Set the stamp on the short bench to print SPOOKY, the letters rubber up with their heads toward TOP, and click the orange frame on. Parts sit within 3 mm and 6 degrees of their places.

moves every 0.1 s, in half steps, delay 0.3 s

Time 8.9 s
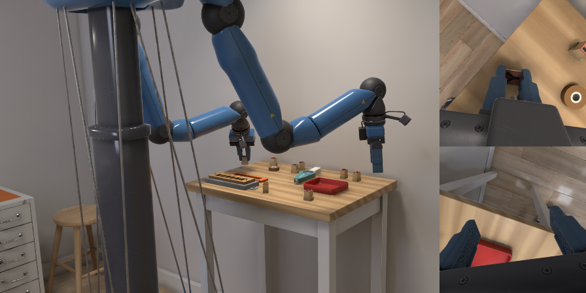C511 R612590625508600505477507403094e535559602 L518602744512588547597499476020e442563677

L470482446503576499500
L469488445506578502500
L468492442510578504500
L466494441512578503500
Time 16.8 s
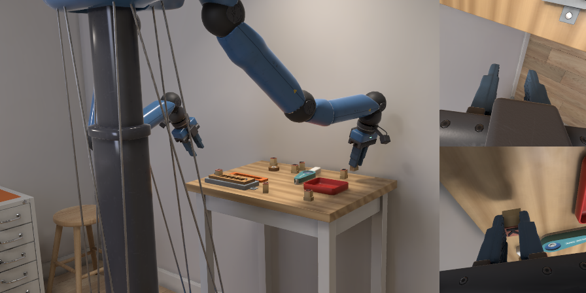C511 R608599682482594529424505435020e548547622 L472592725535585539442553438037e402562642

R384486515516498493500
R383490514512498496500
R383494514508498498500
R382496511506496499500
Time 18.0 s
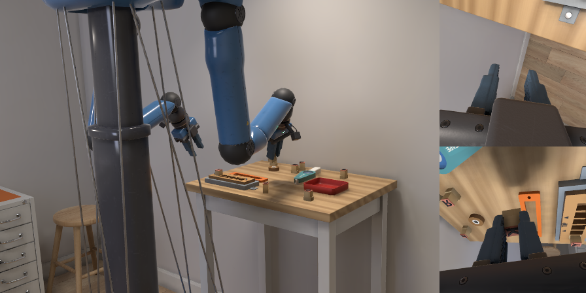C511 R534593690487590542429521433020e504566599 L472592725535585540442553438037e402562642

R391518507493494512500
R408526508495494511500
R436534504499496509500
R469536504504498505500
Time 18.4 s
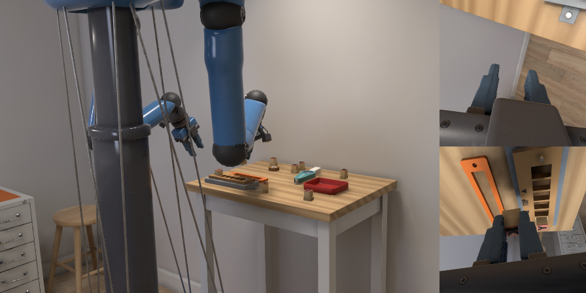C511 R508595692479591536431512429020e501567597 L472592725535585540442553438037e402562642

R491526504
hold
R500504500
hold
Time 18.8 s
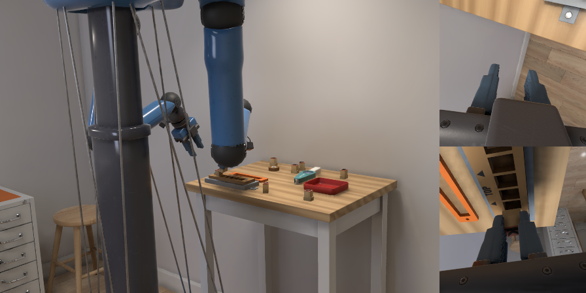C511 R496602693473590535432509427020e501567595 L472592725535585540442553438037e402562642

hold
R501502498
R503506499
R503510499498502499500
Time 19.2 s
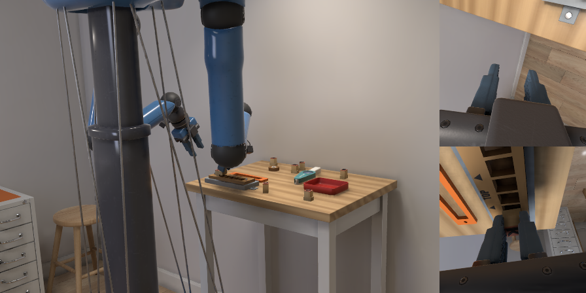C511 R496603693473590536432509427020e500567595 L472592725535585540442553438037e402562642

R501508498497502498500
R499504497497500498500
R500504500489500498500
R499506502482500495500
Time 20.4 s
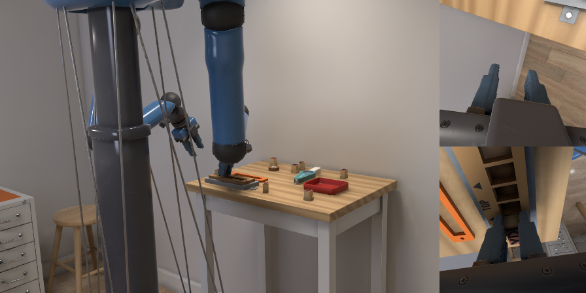C511 R497608693477595521432500427020e501566603 L472592725535585540442553438037e402562642

hold
hold
hold
hold
hold
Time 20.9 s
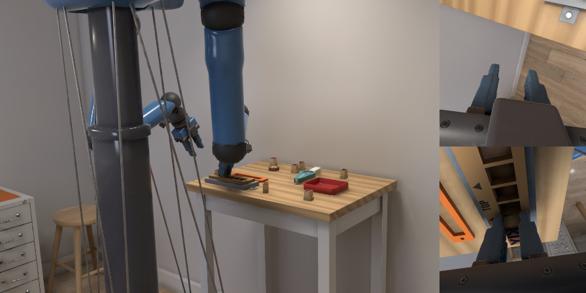C511 R497608693477595521432500427035e501566603 L472592725535585540442553438037e402562642

R500494500
R500474500
R505456496499508502500
R517456485498534506500
R528466475499558509500
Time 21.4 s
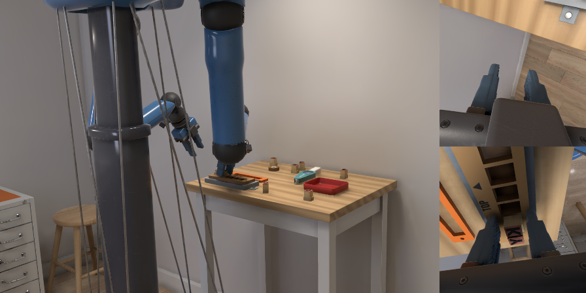C511 R497607693477595521432500427037e501566603 L472592725535585540442553438037e402562642

R535478467497572512500
R536484466498576515500
R537486467498576518500
R537488467499576521500
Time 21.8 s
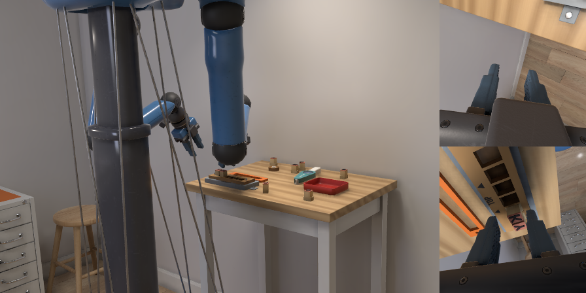C511 R501598690480594527413495451037e501567597 L472593725535585539442553438037e402562642

R538488465499576521500
R537490464499576521500
R538490465498576522500
R540492463497574524500 L504500493
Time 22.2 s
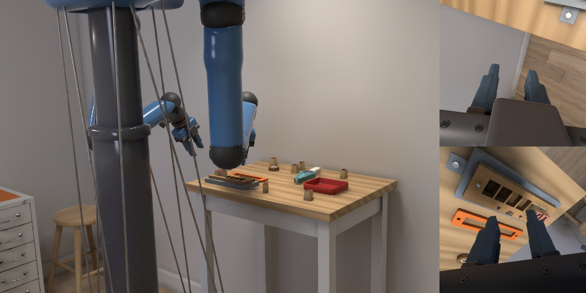C511 R510595682485592537402481508037e498567586 L472592725535585539442553438037e402562642

R540492463499574523500 L518498478494496494500
R538492465499576523500 L534496460488494490500
R537494464498574525500 L553496439480492487500
R538496462498574525500 L570496423475488484500
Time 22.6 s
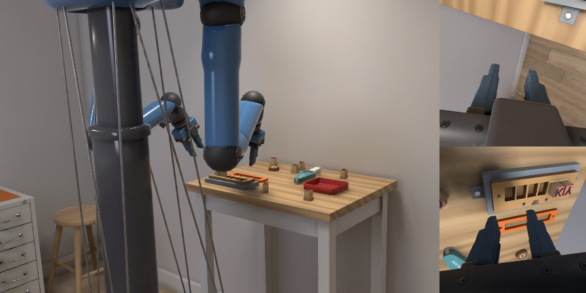C511 R518593674492590542427466559037e494565578 L473592724535585539443553437037e401562643

R540496463499574523500 L578498414473486483500
R540496463499574523500 L580500411470486484500
R539496461500576526500 L578504410468486487500
R539498461500576526500 L578508410469486490500
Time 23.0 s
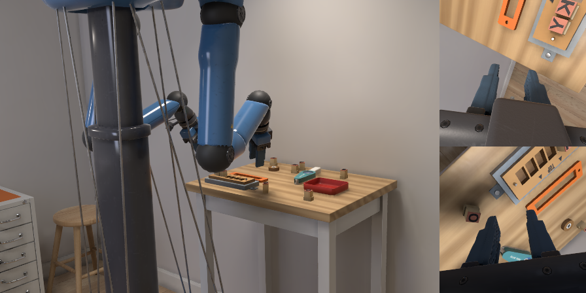C511 R525592667499590544471457586037e490564574 L483592712541586531452549427037e398562648

R538500462500574526500 L578512410469486492500
R538500462500574526500 L576516409468486494500
R539500461498574525500 L576520409469486497500
R537500460498574525500 L575522410471486498500
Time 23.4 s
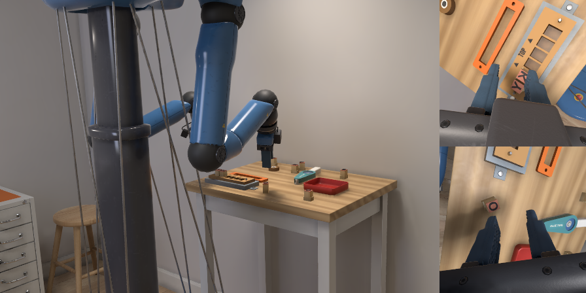C511 R534591658506590543531457585037e485563572 L501593692546587516465535413037e401564658

R537500460498576525500 L572524415472486499500
R537502460497576527500 L563522426476486501500
R537504460497576524500 L549516445480490502500
R534504460495576523500 L532512464487494501500
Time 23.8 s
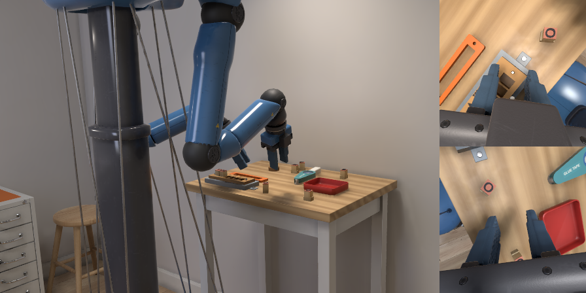C511 R543591648511592537583471547037e482563575 L519598670548588501478513403037e416567665

R534504460493576522500 L515506484
R534504460493576519500
R533504462494574517500 L500498500498500499500
R530504464493568515500
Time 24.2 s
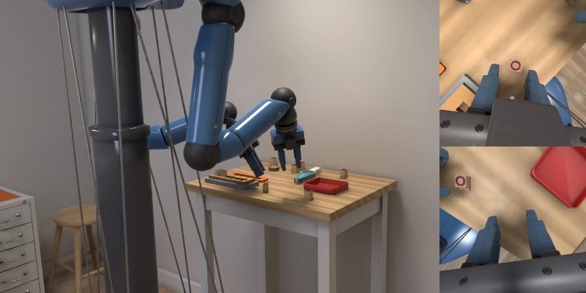C511 R551592640512595529599487499037e483564579 L528601659547588494484501401037e423567665

R523504472494552510500
R516502482496532507500
R508500491496516502500
hold
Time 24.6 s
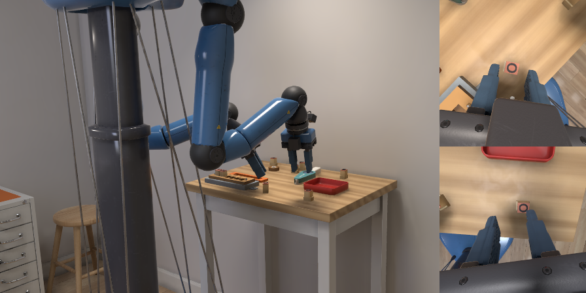C511 R558593631512598516582500443037e488566585 L528601659547588493485500401037e423567665

hold
L507514500500504500500
L514526500500506500500
L515530498500504500500
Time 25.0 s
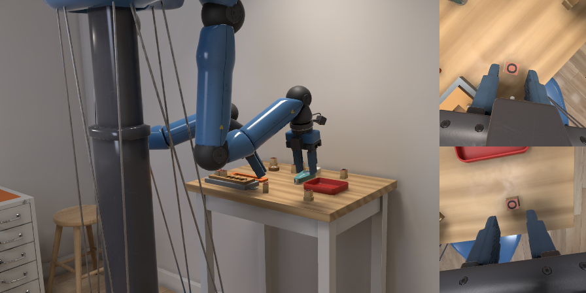C511 R560593629511599513575500434037e489566586 L529601659547588493485500401037e423567665

L517530496500502500500
L514528497500502500500
L511522497
L506512499
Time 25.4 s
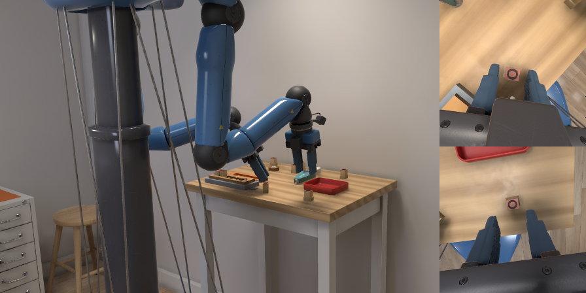C511 R560593629511599513575500434037e489566586 L531607659546588492482500402037e425567665

hold
hold
L500498500500500500463
hold
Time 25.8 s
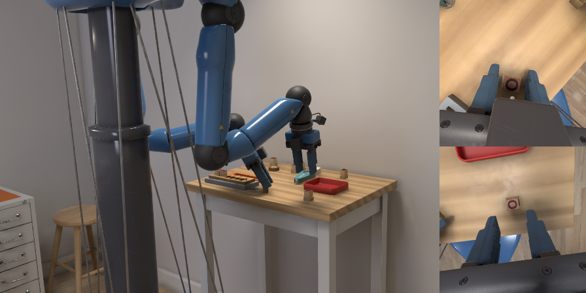C511 R560593629511599513575500434037e489566585 L533611658546588491481500402037e427567665

L500500500
hold
L500500500
hold
hold
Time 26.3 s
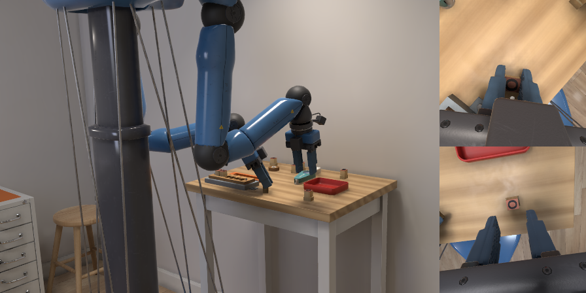C511 R560593629511599513575500434037e489566585 L533611658547588491481500402020e427567665

hold
L500478500
L499454502
L486438515502508501500
L469436530504516500500
L443452554508528503500
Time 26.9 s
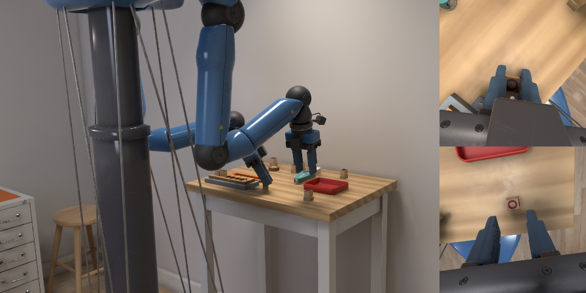C511 R560593629511599513575500434037e489566585 L533607658547588491481500402020e427567665

L422472576512538503500
L413490585511544502500
L412502584510546504500
L420516575507542507500
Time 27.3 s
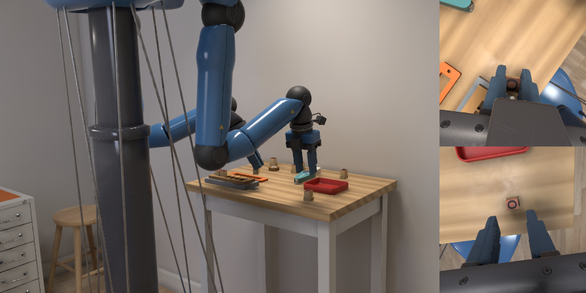C511 R560593629511599513575500434037e489566586 L522595670544589487461506408020e421567665

L433528562505534510500
L458538537506520509500
L482540514507508504500
L493526503
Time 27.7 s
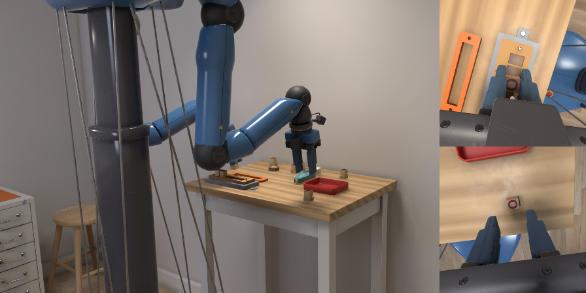C511 R560593629511599513575500434037e489566586 L505598686535591479435508424020e416567663

L497508501
hold
hold
hold
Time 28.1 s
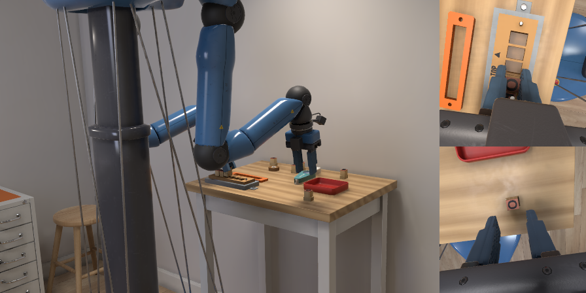C511 R560593629511599513575500434037e489566585 L502603688532593481432508427020e415566662

L500504500502502501500
L500506500
L501504498500502500500
L499504497496502500500
L500504500489500498500
L500504504485500498500
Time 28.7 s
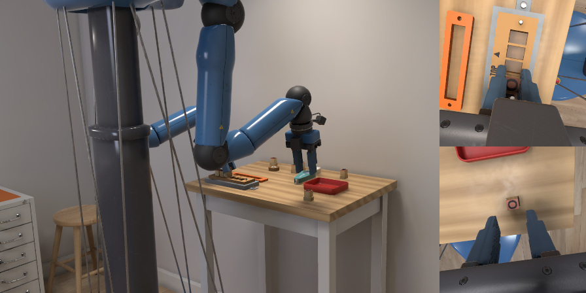C511 R560593629511599513575500434037e489566585 L502604688532593481431509428020e415566662

L500506504485500498500
L500506504488500497500
L499508502489500498500
L499508502
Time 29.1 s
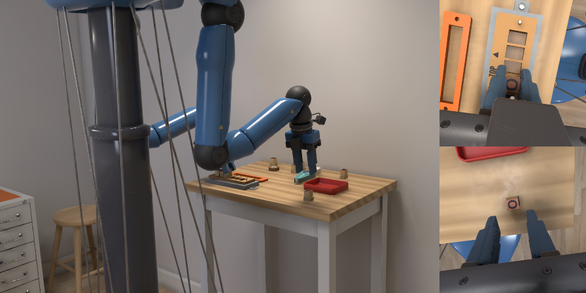C511 R560593629511599513575500434037e489566585 L502605688533591473431504428020e417567662

L500508500
hold
hold
L500500500500500500517
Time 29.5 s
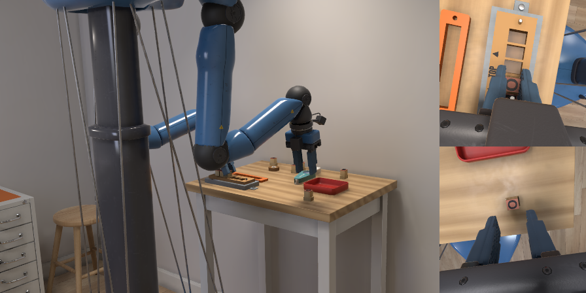C511 R560593629511599513575500434037e489566585 L502607689534588468431500428020e417567663

hold
hold
hold
R500500500 L500498500
R500512500 L497480501
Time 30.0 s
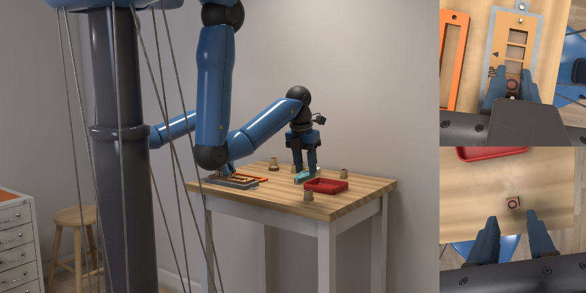C511 R560593629511599513575500434037e489566585 L502607689534588468431500428025e417567663

R500526500 L495458504503500499500
R498532499 L478448531521494489500
R498530499 L455448564542488479500
R497518501503500499500 L432458585555486480500
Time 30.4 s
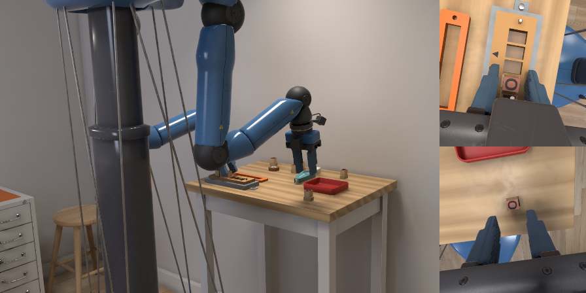C511 R560594629511599513575500434037e488566585 L502605689534588468431500428037e417567663

L419470598559486490500
R500500500500500500500 L415482600557486503500
L415492598555486514500
L430498581544488516500
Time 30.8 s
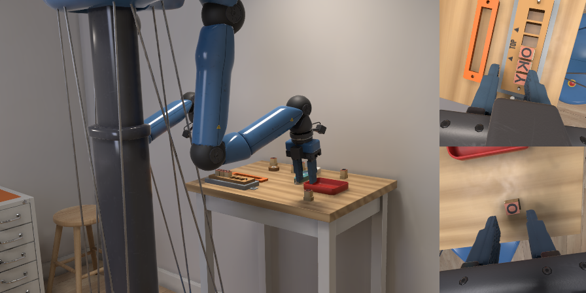C511 R560600630511598514575501434037e486565584 L491594703546589500439532427037e406564651

R500500500 L449500558531492515500
L471500531520494510500
L488500511
hold
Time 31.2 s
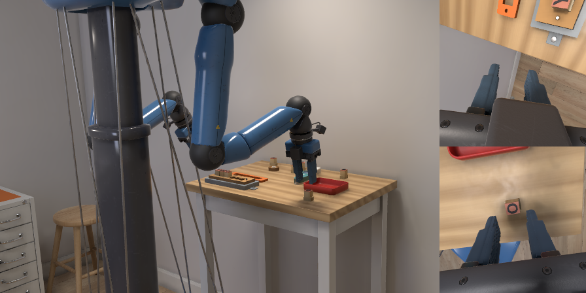C511 R560601630511598514575500434037e486565584 L475592722538586535442551437037e402562643

hold
hold
hold
R503514502
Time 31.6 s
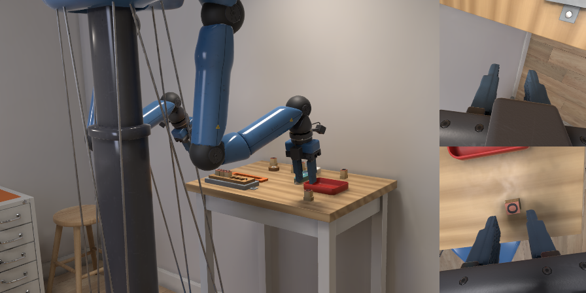C511 R560600629511598514575500434037e486565584 L472592725535585541441553439037e401562642

R505530503
R504536505
R504536505
R504532505
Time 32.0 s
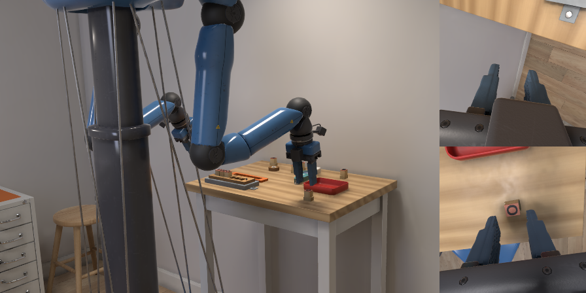C511 R560604630511598514575500434037e486565584 L472592725535585541441553439037e401562642

R503524502
R502512501
R500504500
hold
